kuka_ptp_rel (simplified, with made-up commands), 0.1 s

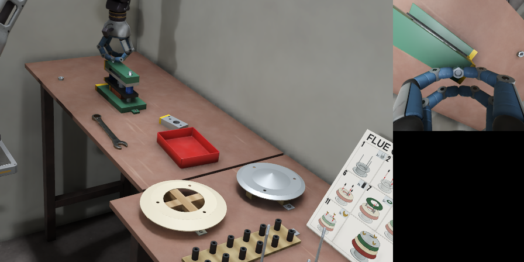R joints -20 30 90 0 60 -107, 856 200 979, -1 0 -100, -59 81 1, 13, tips 19 -15 130, 18 15 131, -18 6 127, -18 -7 127. Torso joints 359. Camera 25 -1435 1650, 54 71 -45, 83 -55 10

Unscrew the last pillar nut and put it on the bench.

PTP_REL {A1 -0.36, A2 -0.34, A3 0.63, A4 -0.22, A5 -0.41, A6 -12.29}
GRIP(0.0)
